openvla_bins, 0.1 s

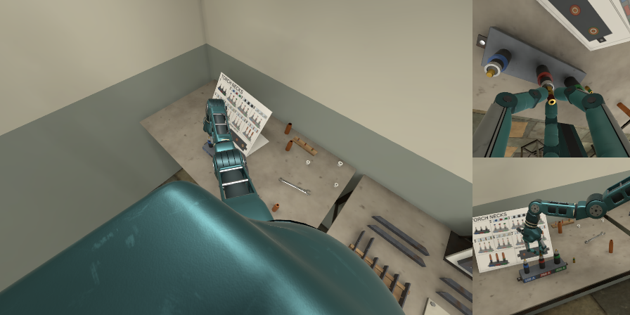R -88 -74 848, 17 66 73, 67 47 -58, 11, tips 0 -14 152, 12 7 153, -12 7 153. Base. Camera 817, 0 -53 -85

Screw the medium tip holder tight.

128 128 128 128 107 93 27 128 128 128 129 129 128 127 129 128 128 128 128
